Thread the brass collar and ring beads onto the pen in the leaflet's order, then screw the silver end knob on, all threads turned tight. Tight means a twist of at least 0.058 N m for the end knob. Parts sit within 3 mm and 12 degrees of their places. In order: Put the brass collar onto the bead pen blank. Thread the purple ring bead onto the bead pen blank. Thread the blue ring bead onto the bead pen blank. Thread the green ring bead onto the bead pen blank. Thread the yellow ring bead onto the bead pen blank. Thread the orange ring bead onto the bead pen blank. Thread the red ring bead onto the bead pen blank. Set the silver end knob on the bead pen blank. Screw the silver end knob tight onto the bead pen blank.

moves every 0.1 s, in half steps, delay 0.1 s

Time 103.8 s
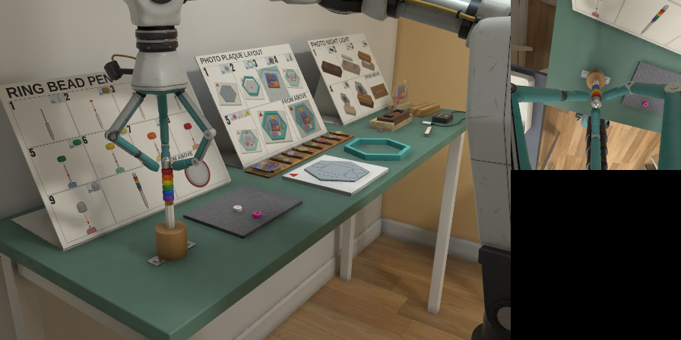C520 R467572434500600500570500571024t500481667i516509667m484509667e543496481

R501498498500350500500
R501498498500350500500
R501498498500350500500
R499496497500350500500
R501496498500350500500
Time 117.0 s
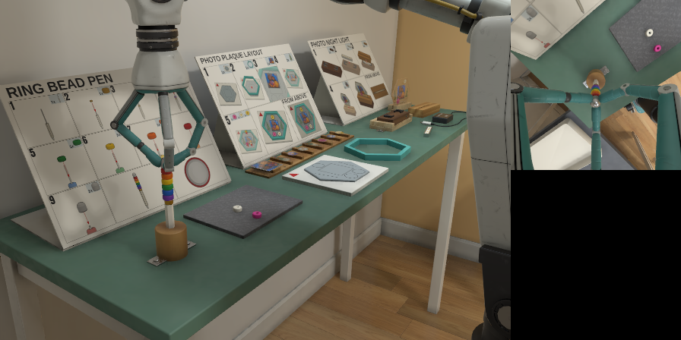C520 R467572434500600500593500464011t500488666i510506666m490506666e544491480

R499496497500652500500
R501496498500652500500
R502498496500650500500
R501498498500650500500m507494495
R501498498501650498500
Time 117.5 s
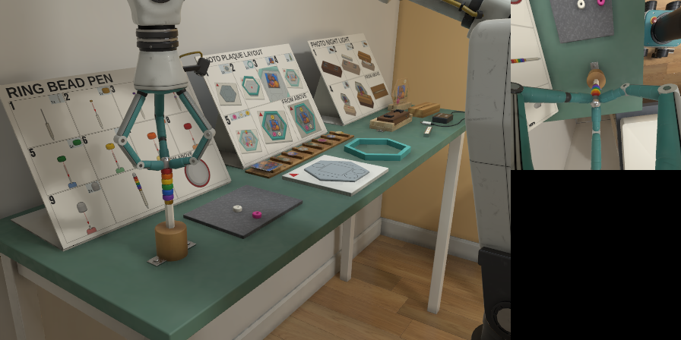C520 R467572434500600500515500401011t500488666i510506666m490506667e545486477

R499498497501650498500
R501498498500644500500
R501498498500604500500
R501498498500560500500
hold
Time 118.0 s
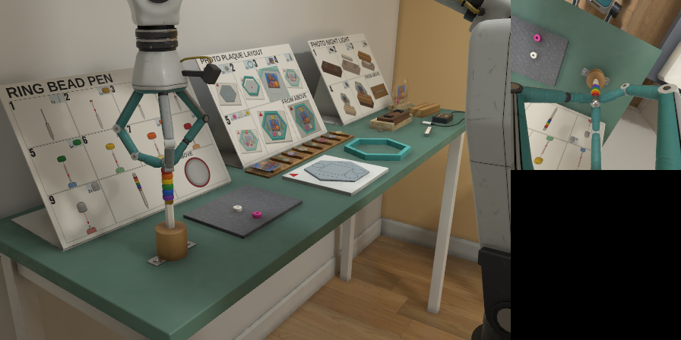C520 R467572434500600500424500436011t500488666i510506666m490506667e545480474

hold
hold
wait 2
Rt500503498i496497498m504497498
Rt500500501i499500500m501500500
Rt500499500i501500500m499500500
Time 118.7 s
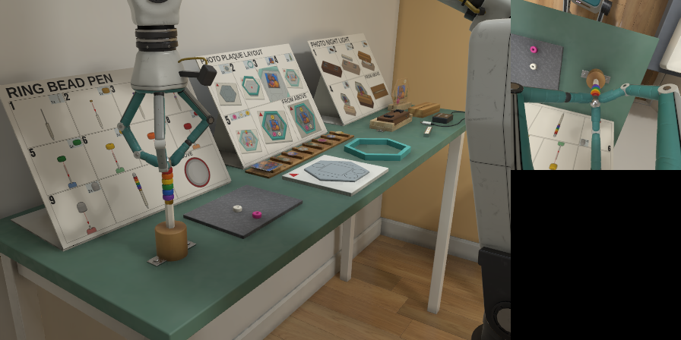C520 R467572434500600500419500441011t500488666i510506666m490506667e545480473

Rt500498500i502501500m498501500
Rt500498499
Rt500497500i502502500m497501500
Rt500497500i503502500m497502500
Ri503502500m497502500
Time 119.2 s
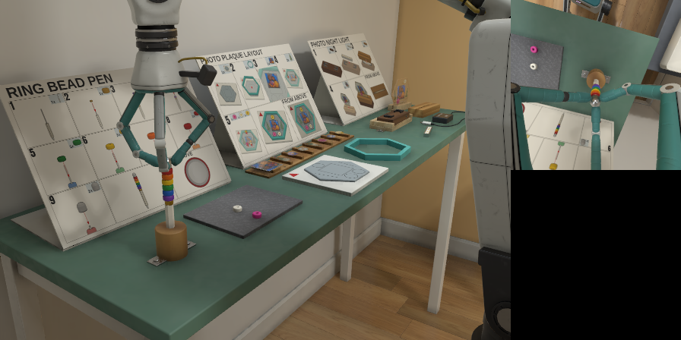C520 R467572434500600500420500441016t500485666i512507667m488507667e545480473

hold
Rt500499501
R502498496500474500500i501500501
R502498496500430500500
R501498498500390500500m499500500
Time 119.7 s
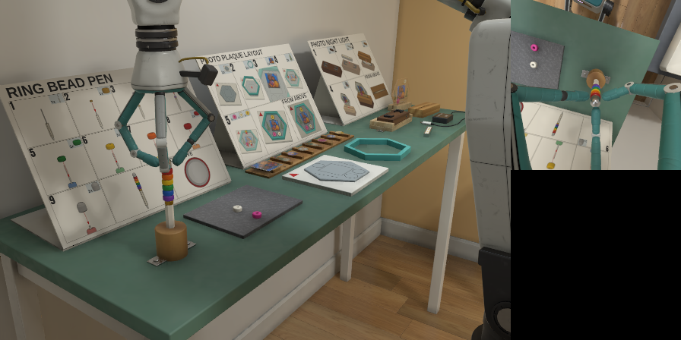C520 R467572434500600500424500435023t500482667i515509667m485509667e545480473

R501498498500366500500
R499498497500356500500
R501498498500352500500
R501498498500350500500
R501498498500350500500
